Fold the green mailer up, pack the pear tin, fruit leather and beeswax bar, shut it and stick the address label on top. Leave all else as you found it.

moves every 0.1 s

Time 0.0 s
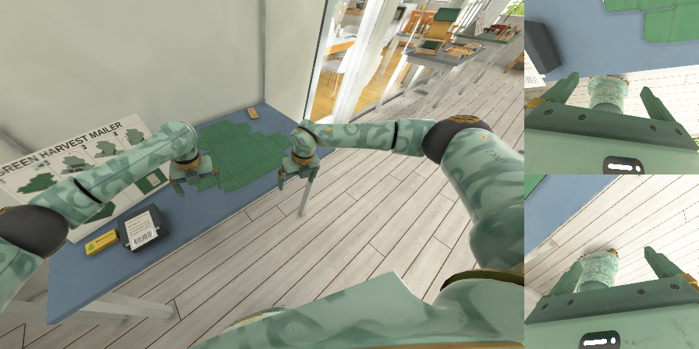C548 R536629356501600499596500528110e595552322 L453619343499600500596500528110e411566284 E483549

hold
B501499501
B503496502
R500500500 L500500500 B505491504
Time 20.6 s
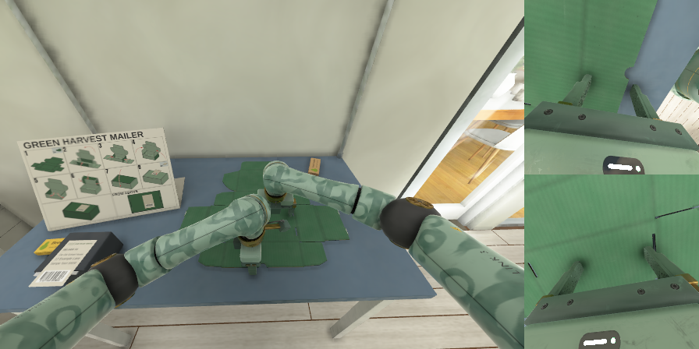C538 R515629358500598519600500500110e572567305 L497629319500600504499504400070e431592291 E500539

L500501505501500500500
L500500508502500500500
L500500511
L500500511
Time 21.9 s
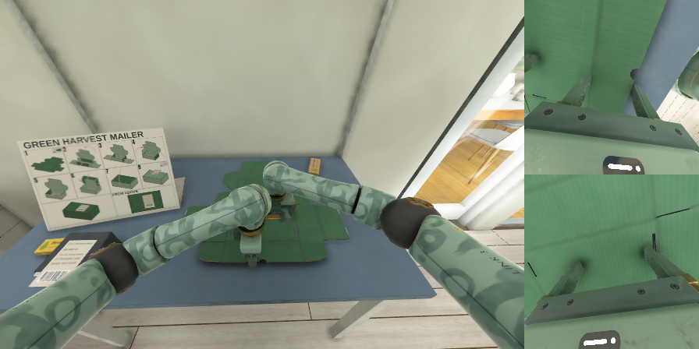C538 R515629358501598519600500500110e572567305 L497622323500600508499508400071e432587294 E500539

L501482515
L501484517
L501486518
L501492514
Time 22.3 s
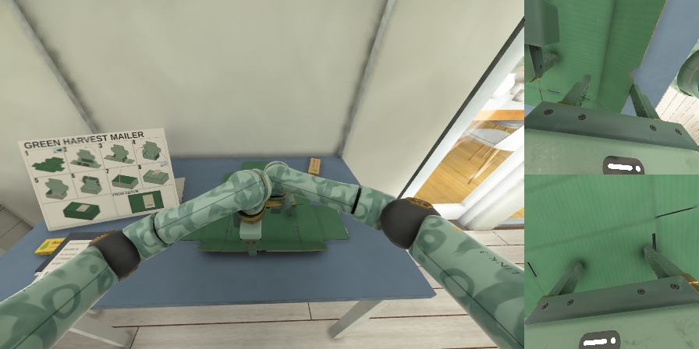C538 R515629358501598520600500500110e572567305 L497615327500600507499507400071e432582299 E500539

hold
hold
hold
L501498509514500500500
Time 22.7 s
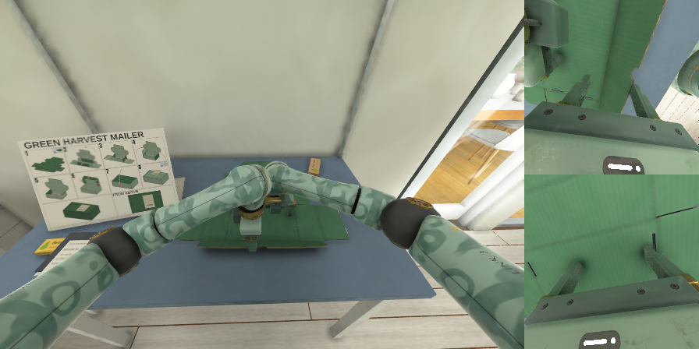C538 R515629358501598520600500500110e572567305 L497614328500600509499509400072e433581299 E500539

L500495511524500500500e495516489
L498501505525499499500e492523484
L493510498520499499500e488525480
L484517494514499500500
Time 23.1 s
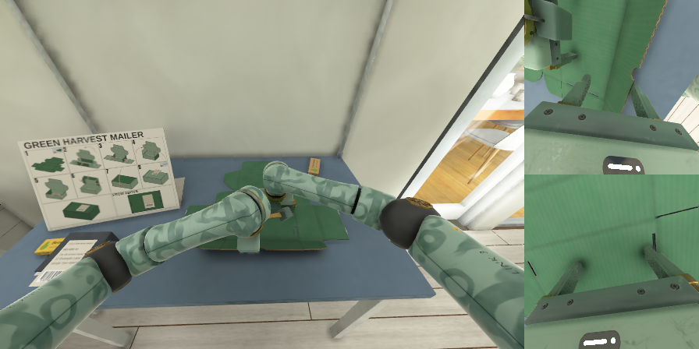C538 R515629358500598520600500499109e572568305 L496614326501593537499537407071e429587295 E500539

L473517495
L465510499
L467500502502500500500
L475491512
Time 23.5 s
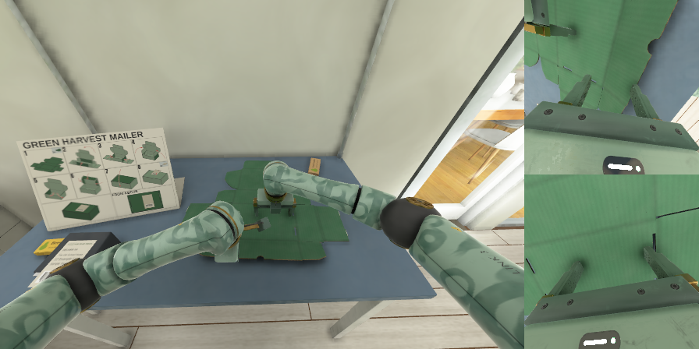C539 R515629358501598519600500499109e572567305 L482616326500591541500541409070e417590287 E500539

L485486523
L493484530499500500500
L496487533497500500500e507490512
L499495534494500500500e513493511
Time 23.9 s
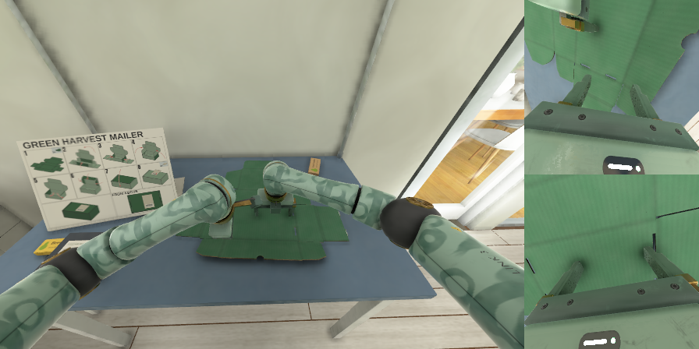C539 R515629358501598519600500499109e572567305 L479610338500592539500539408070e416585291 E500539

L500504533492500500500
L500511529490500500500
L500514524490500500500
L501515520492500500500
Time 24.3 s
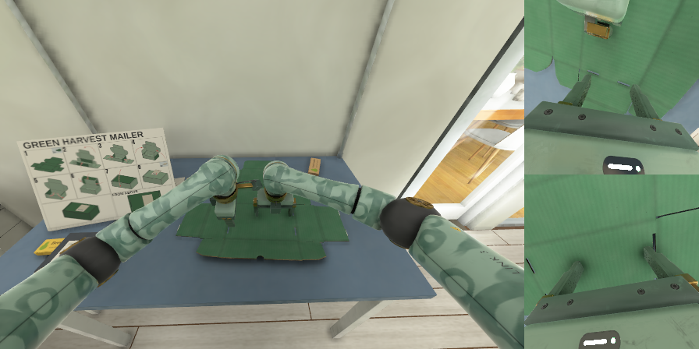C539 R515629358501598519600500499109e572567305 L479614349500597525500525403070e422583295 E500539

L501516516494500500500
L500515513496500500500
L500512509
L500498497503500500500
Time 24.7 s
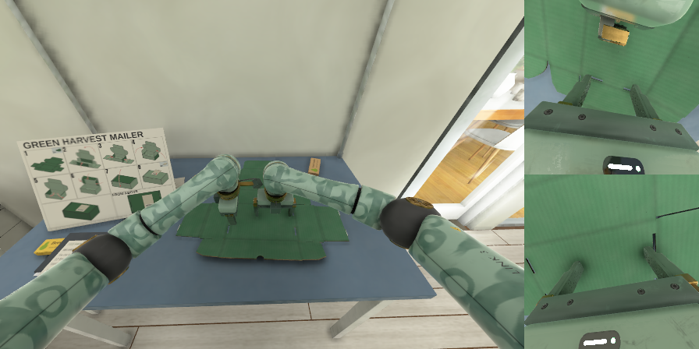C539 R515629358501598519600500499109e572567305 L479619353500598520500520402070e427583296 E500539

L500484485507500500500
L499479477509500500500
L500483473508500500500
L500489470506500500500
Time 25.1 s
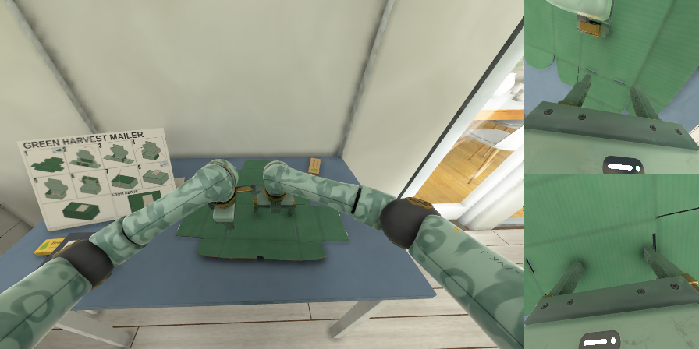C539 R515629358501598519600500499109e572567305 L479611343500595533500533405070e420583294 E500539

L500491468503500500500e487500495
L499485466498500500500
L497479464492500499497
L489485462486501496500
